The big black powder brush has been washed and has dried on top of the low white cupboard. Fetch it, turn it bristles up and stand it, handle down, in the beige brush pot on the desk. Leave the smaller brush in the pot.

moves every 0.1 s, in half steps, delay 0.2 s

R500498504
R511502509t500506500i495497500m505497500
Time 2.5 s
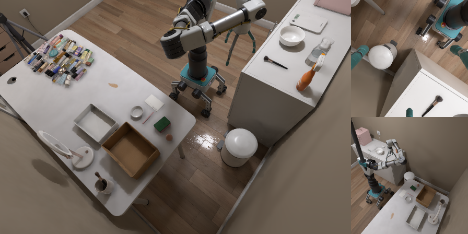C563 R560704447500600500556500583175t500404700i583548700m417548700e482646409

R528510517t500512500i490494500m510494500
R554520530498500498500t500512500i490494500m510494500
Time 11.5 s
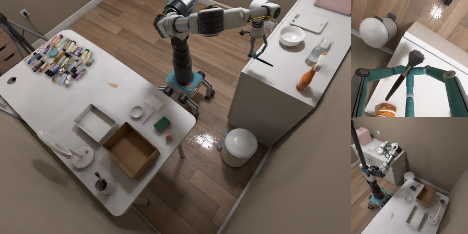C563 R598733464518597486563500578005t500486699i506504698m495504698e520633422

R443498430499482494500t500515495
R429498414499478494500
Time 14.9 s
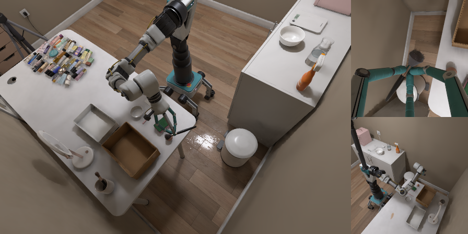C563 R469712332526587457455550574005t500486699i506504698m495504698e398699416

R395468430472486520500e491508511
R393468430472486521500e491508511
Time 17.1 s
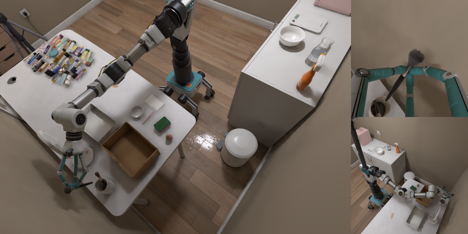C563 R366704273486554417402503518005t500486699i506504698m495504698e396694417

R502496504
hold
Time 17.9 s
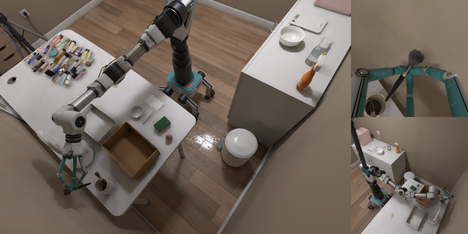C563 R365708273485554417402501519005t500486699i506504698m495504698e395696418

R503570510496500498500
R505570511
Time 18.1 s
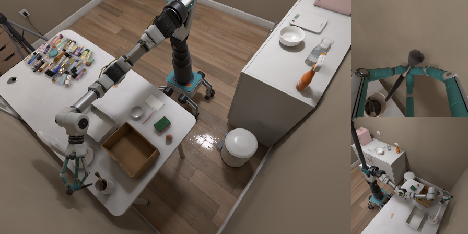C563 R365713273485553416402501519005t500486699i506504698m495504698e394700420

R506570513
R506566515
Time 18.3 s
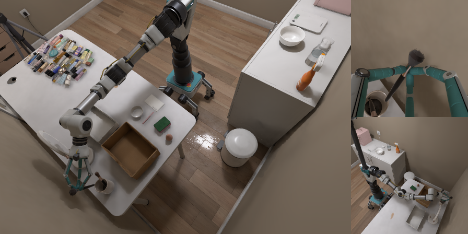C563 R365719273485552416402502519005t500486699i506504698m495504698e394703422

R506566517e505536509
R506566517e507536507
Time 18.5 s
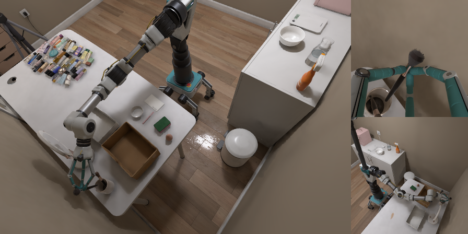C563 R366726274485552416402502519005t500486699i506504698m495504698e393706424

R508564517e509536507
R508558515e509530505
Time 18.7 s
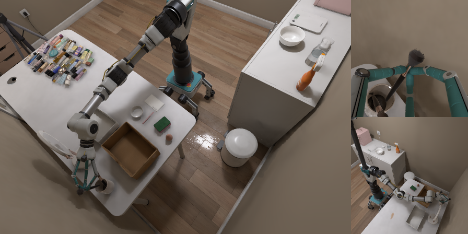C563 R366732275485552416402502519005t500486699i506504698m495504698e393710425

R506548515e508526503
R506538513
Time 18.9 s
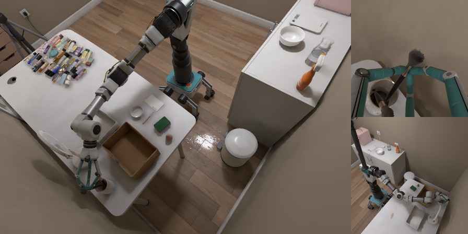C563 R367738276485552416402502519005t500486699i506504698m495504698e393712427

R505530511
R505520509
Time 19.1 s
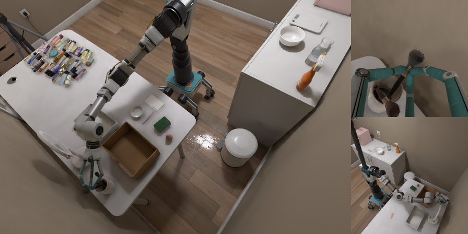C563 R367742277485552416402502519005t500486699i506504698m495504698e393715428

R503516510
R503508508
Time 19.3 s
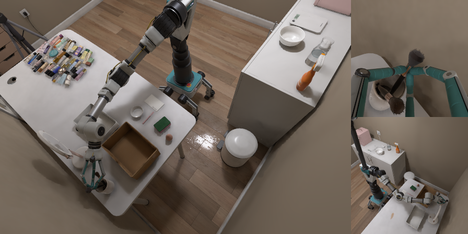C563 R367745278485551416402502519005t500486699i506504698m495504698e393716429

R503502506
hold
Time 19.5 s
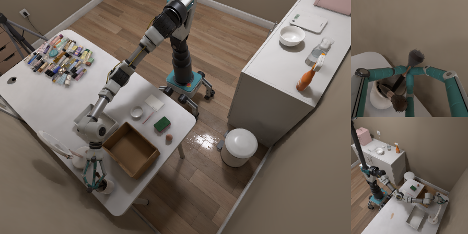C563 R367747278485552416402502519005t500486699i506504698m495504698e393716429

hold
hold
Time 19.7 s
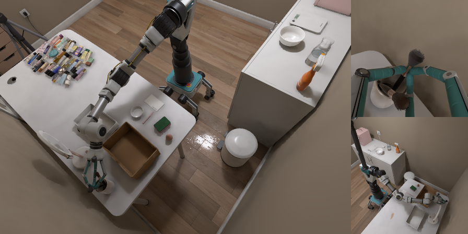C563 R368747278485552416402502519005t500486699i506504698m495504698e393716429

Rt500512496i498493498m503492497
Rt500504498i500497499m501497499
Rt500499500i501500500m499500500
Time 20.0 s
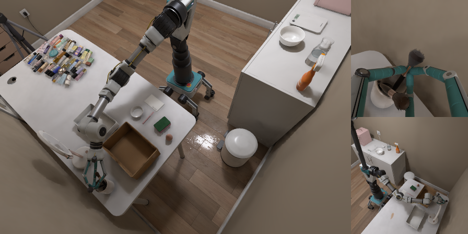C563 R368747278485552416402502519006t500486699i506505698m495504698e393716429

R500496504t500490502i506507501m493507501
Rt500489502i510508502m489508502
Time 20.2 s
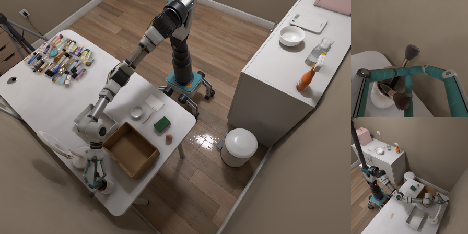C563 R368747278485552416402502519003t500489698i506502698m495502697e393716429

Rt500495501i509505501
Rm495503501
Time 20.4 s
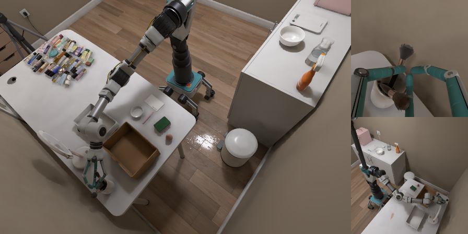C563 R367747278485552416402502519018t500481699i512508699m488507699e393716429

Rm498501500
hold
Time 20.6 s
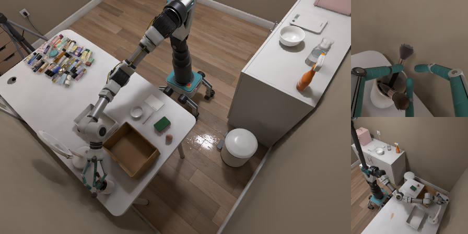C563 R367747278485552416402502519025t500480700i516510699m485509699e393716429

Rm499500500
R502494504
hold
R502492504
hold
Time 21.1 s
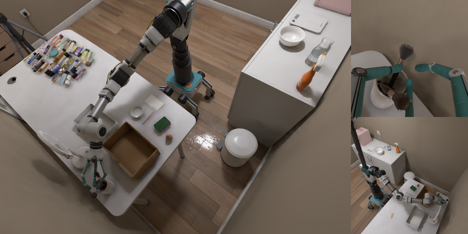C563 R368747278485552416402502519026t500480700i517510699m483510699e393716429

R501492506
R501486512
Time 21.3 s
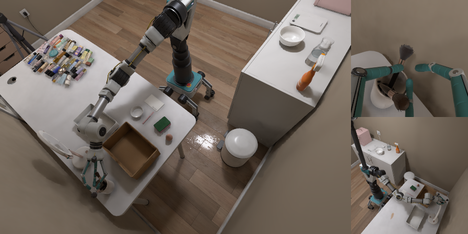C563 R368747278485552416402502519026t500480700i517510699m483510699e393716429

R502480520
R506468530
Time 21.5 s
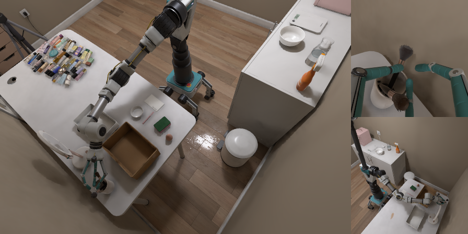C563 R368746278485552416402502519027t500480700i517510699m483510699e393716429

R507458537t500498500i503501500m497502500e487504522
R508446547t500492500i508504500m493504500e483506528
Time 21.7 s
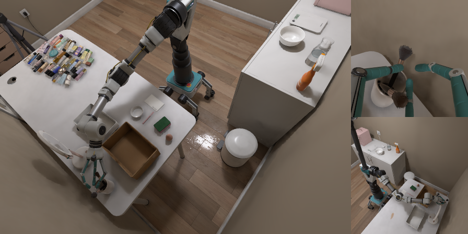C563 R368744280485552416402502519027t500480700i517510699m483510699e391716431

R511438555t500487500i512507500m489507500e480504533
R511428559t500484500i514508500m486508500e476496535
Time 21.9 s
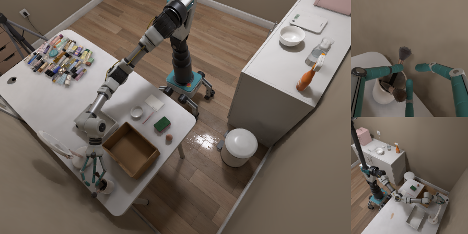C563 R368740284485551416402502519034t500476700i520511699m480512699e389717434

R511424561t500486500i512507500m487507500e478494531
R511428557e481494528
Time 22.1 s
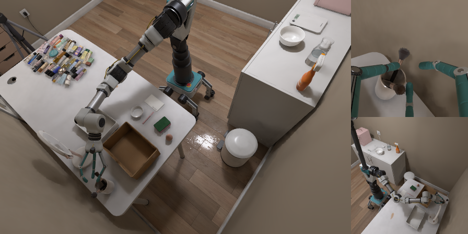C563 R369734288485551416402502519055t500466700i529517699m471517699e387717438

R510436551e485494522
R507448541m499501500e488492516
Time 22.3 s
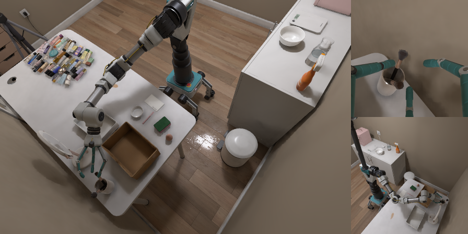C563 R370728293485551416402502519070t500458700i536520699m464520699e385716442

R506460532e493494509
R504474520
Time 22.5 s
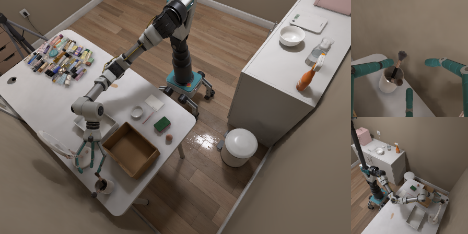C563 R371724297485552416402502519071t500458700i536521699m463521699e383716444

hold
hold
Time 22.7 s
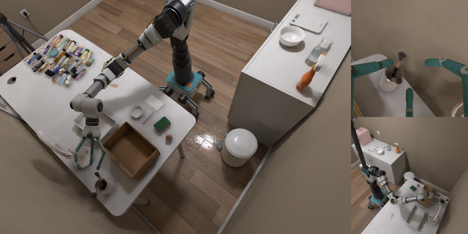C563 R371721299485552416402502519072t500457700i536521699m463521699e383716445

hold
hold
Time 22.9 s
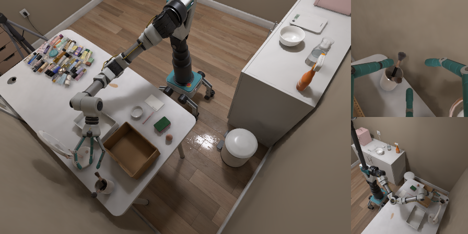C563 R371721299485552416402502519072t500457700i536521699m463521699e383715445

hold
hold
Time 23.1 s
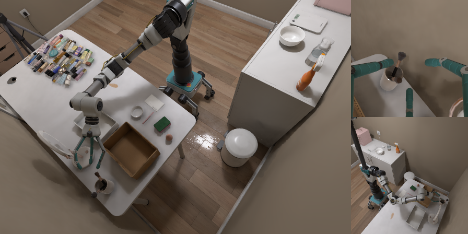C563 R371721299485552416402502519072t500457700i536521699m463521699e383715445

hold
hold
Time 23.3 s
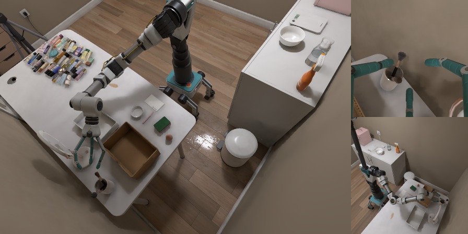C563 R371721299485552416402502519072t500457700i536521699m463521699e383715445

hold
hold
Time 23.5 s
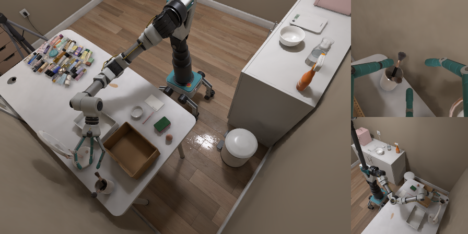C563 R371721299485552416402502519072t500457700i536521699m463521699e383715445

done
